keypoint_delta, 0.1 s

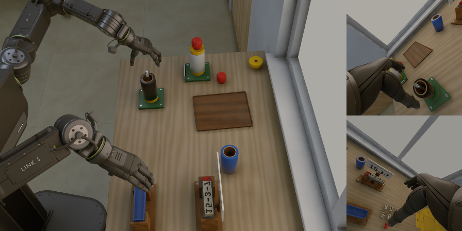R -164 864 502, 0 100 0, 98 0 -22, 81, tips 13 -10 103, 18 89 104, 3 90 105, -11 90 102, -24 88 86. L -174 1038 1063, -1 100 2, -100 -1 2, 81, tips 13 8 104, 20 -87 105, 6 -86 105, -8 -34 55, -18 -32 49. Base. Camera 1239, -6 78 62, 100 7 0

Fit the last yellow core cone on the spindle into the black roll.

R498499500 L499499500t500500500i500500500m500500500r500500500l500500500 B509502502
